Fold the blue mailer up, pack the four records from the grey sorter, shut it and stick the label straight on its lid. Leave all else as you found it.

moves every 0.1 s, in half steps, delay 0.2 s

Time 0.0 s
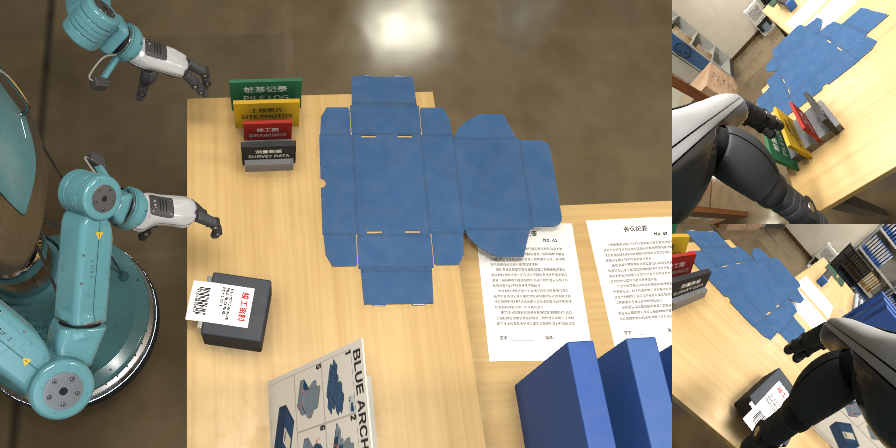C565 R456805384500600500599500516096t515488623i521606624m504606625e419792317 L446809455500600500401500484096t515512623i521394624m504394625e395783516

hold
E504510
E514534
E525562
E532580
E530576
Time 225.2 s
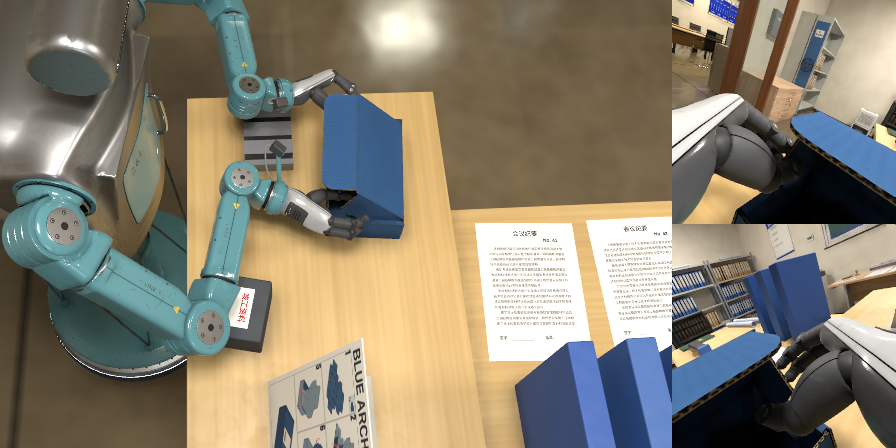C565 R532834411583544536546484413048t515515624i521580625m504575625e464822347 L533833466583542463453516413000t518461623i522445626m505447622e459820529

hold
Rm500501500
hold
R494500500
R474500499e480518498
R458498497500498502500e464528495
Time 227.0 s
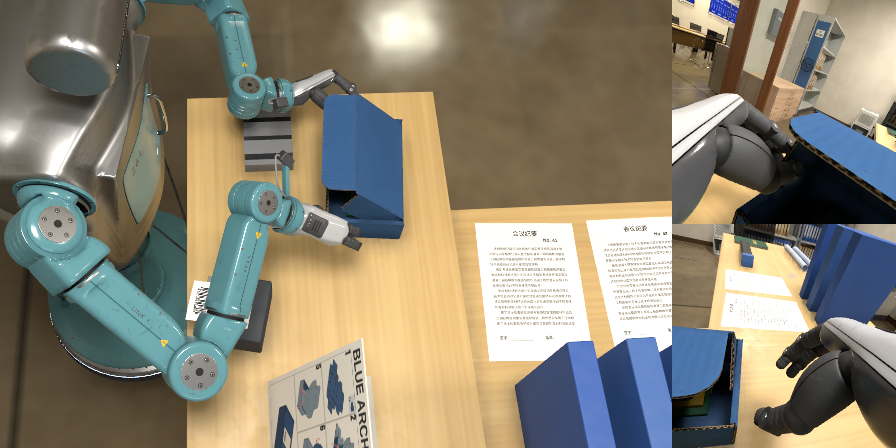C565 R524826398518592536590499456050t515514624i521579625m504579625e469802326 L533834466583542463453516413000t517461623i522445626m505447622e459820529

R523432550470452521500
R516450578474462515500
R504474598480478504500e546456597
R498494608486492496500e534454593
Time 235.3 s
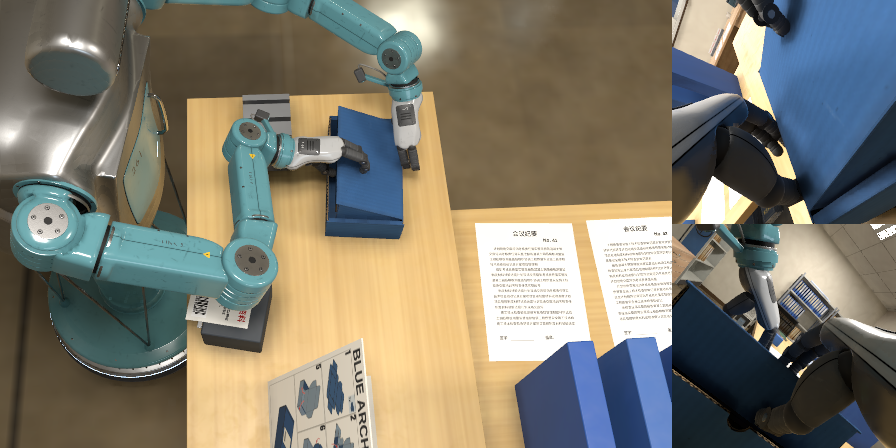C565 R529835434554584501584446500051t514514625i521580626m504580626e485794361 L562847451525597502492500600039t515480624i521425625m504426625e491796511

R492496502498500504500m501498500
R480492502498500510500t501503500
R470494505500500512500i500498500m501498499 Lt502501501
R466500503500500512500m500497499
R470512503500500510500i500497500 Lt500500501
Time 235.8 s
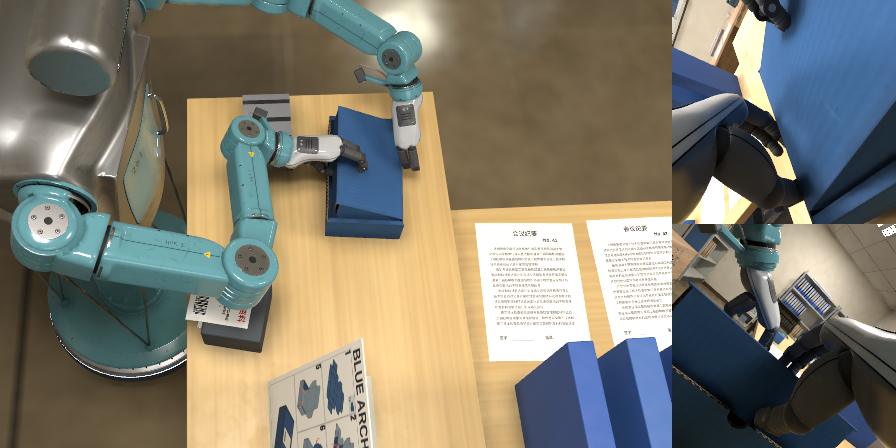C565 R527835434551586500586449500052t514514625i521581626m504581626e485794361 L562847451525597502492500600039t515480624i521426625m504426625e491796511

R480524500500500508500t501502499i501496499m500496499 Lt498500500i500499500
R486532500500500506500t500500499
R490534500t500498500i501496499m500496499
R492530502500500502500t499497500i500497500e496510504
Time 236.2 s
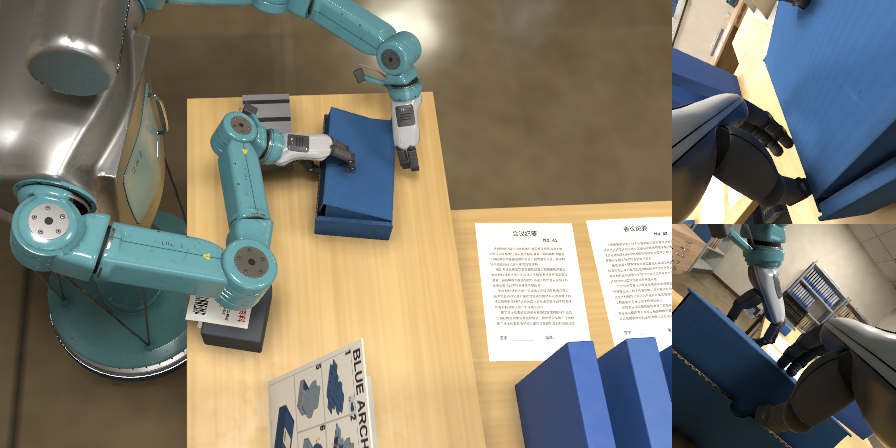C565 R521836434545589500589455500048t515517624i521580626m504581625e484796361 L562848451525597502492500600040t517481625i521426625m504426625e490796511

R496526502e498506504
R498524500m500496500
R498524500i499500500
R498516500
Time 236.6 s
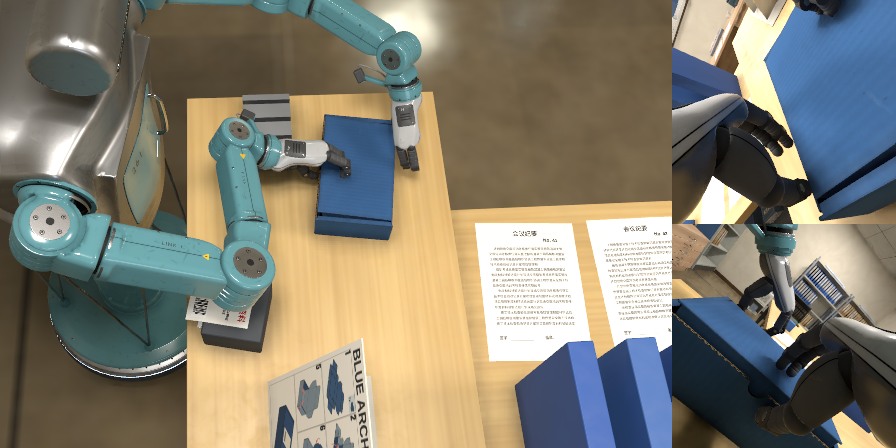C565 R520842434544590500590456500049t515515624i521577625m504580625e483798362 L562848451525597502492500600040t515481625i521425625m504426625e490796511

Ri500502500
hold
Rm500496500
hold
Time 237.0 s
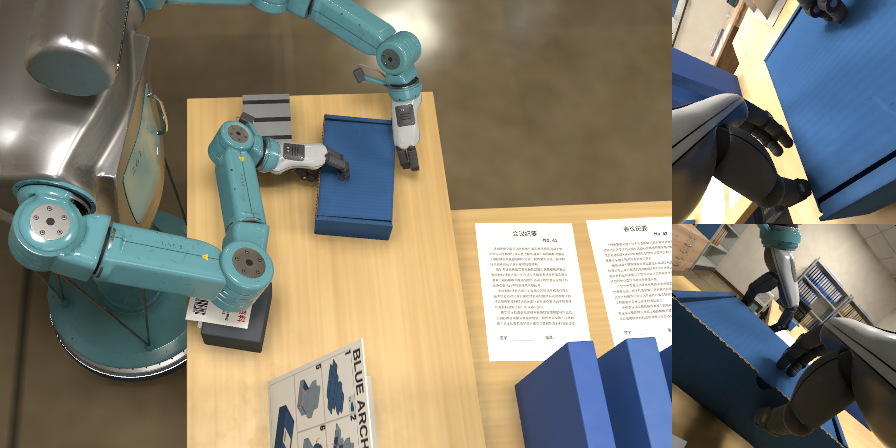C565 R519844434545589500589455500050t515515624i521578625m504580625e483800362 L562847451525597502492500600040t515481625i521425625m504426625e490796511

R500500500t500505500i500496500m500495500 L504492502t500495500i500505500m500504501
R500480498t500510500i500490500m500490500 L512468508
R500460486t500512500i500488500m500488500 L516444520498494500500m500504500
R499446460500504496500t500501500i500499500m500501500e507470464 L511428540494480504500t500493499i500504499
R499448432500506492500t501510498i500495499m500499499e505468442 L499426556490464510500t500499500i500501500
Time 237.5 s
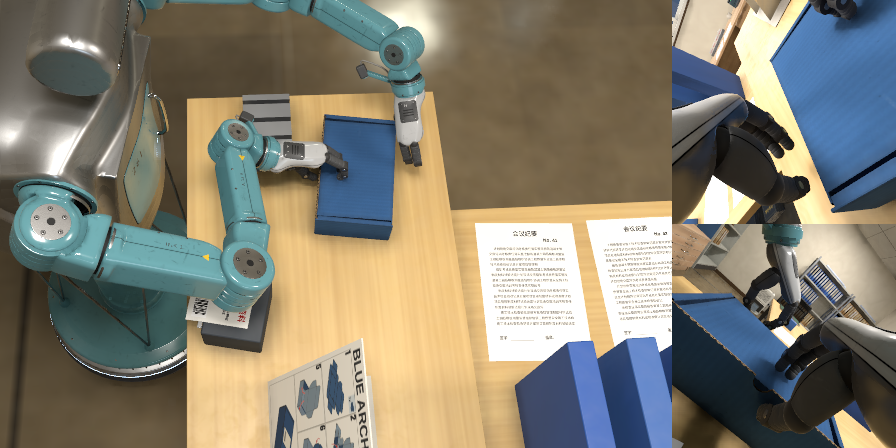C565 R519842434544590500590456500037t515521624i521572625m504573625e483799362 L563843452525597502491500600033t515477625i521430625m504429626e491795511

R500452414500506488500t501514497i500492498m500496499e498470424 L483432566486450512500
R498460406500506486500t501515497i500490498m500493499e490472416 L463450565484440512500
R496468402498506486500t499496502i500501501m500499501 L439474553482436510500
R492480398498506484500t499495502i500503502m500501501 L419498536482436510500
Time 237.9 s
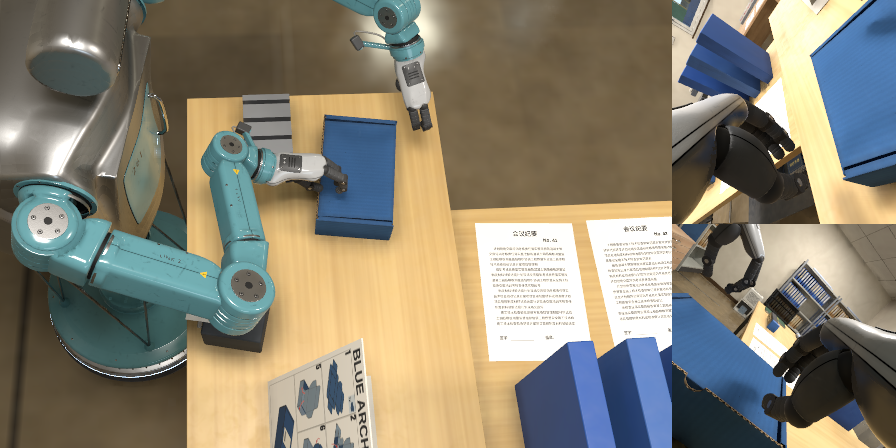C565 R519831419549587499587450497019t516532622i521564624m504569624e484793351 L561829464519598501463506593029t515475624i521431625m504430625e488789522

R488494394498506484500t501507498i500495499m500497499e462490411 L404516520484438510500
R484502394498506482500t500498500i500501500m500500501e456488413 L402522510484440508500
R482504396498506482500t500496501m500498500e448490417 L412522508486448506500
R482504396498506482500e440490419 L436516505490462504500
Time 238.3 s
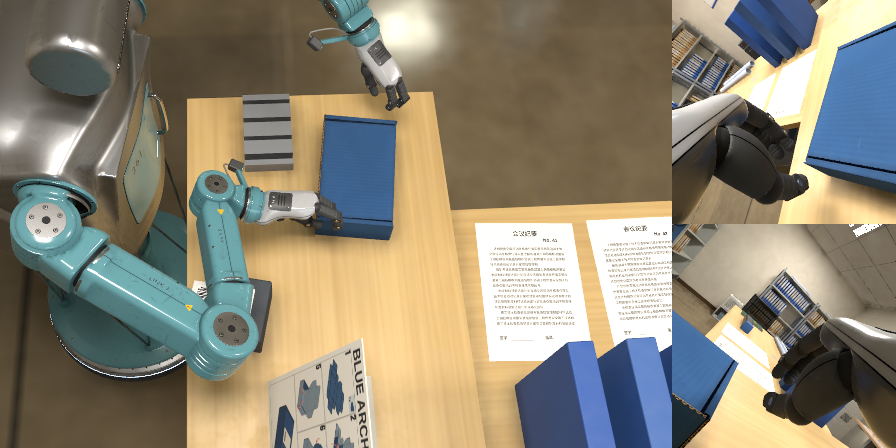C565 R518828397559581496580441494015t516535623i521562624m504567624e478789332 L544829470513599497426512566030t515475624i521431625m504430625e473788540

R484506396498506482500i500502501m500499500e432492421 L470508503494480504500
R486506402498506482500e422502426
R486506418498504486500t500499500e423506438 L500500500
R489504442498502490500e443500459
